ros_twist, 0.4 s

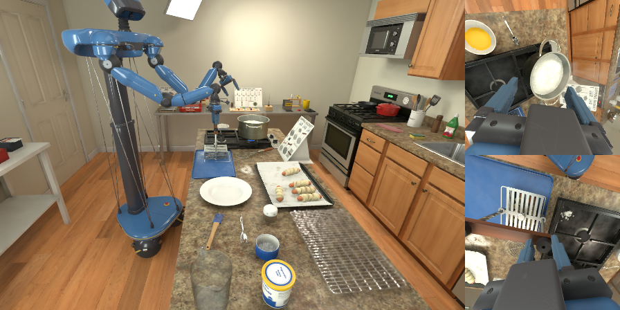R 603 96 1138, 0 0 -100, -73 68 0, 35. L 607 439 1292, 49 21 -85, 87 -3 50, 94. Base. Camera 1213 -1338 1601, -29 86 -42, 94 33 2

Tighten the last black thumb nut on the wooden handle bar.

right_twist: {linear: {x: 0.001, y: 0.000, z: -0.003}, angular: {x: 0.00, y: 0.00, z: 1.51}}
right_gripper: {position: 0.035}
left_twist: {linear: {x: 0.000, y: 0.000, z: 0.000}, angular: {x: 0.00, y: 0.00, z: 0.00}}
left_gripper: {position: 0.094}
cmd_vel: {linear: {x: 0.000, y: 0.000}, angular: {z: 0.000}}
